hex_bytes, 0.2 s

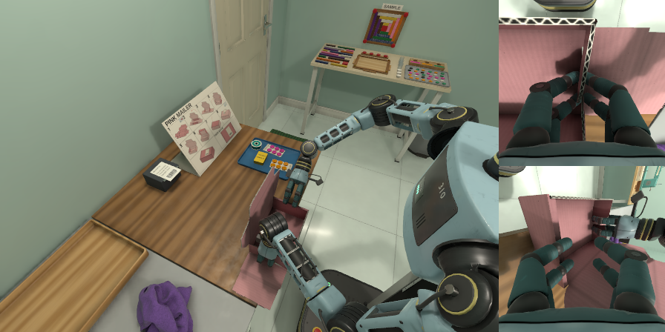R 163 778 545, -35 57 -74, -25 -82 -51, 30, tips 19 -21 130, 19 25 131, -19 25 131, -19 -21 130. L 72 858 362, 0 100 0, -44 0 -90, 0, tips 18 4 130, 19 -8 130, -19 -4 130, -19 8 130. Base. Camera 1636, 0 72 69, 100 0 0

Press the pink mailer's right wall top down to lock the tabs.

7FD7E080F800800800AEE8017F08088008008008008008008008008008048007FD800800800FFF800800800800800800800800800800800800800800800
